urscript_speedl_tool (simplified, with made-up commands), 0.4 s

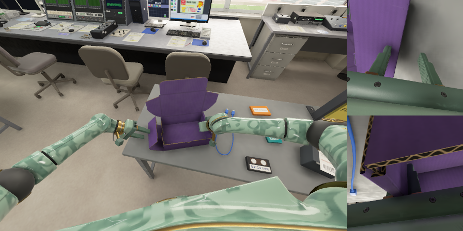R 176 599 378, -7 87 49, -99 1 -16, 9. L -152 580 318, 76 65 11, -64 76 -10, 51. Base. Head -11 53. Camera 627, 0 80 61, 100 0 0

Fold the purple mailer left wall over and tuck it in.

right: speedl(in_tool([0.000, 0.000, 0.000, 0.00, 0.00, 0.00]), a=5)
right: rq_move(239)
left: speedl(in_tool([0.000, -0.094, 0.021, -0.06, -0.01, 0.00]), a=5)
left: rq_move(145)
set_base([0.000, 0.000, 0.000])
set_head([0.00, 0.00])
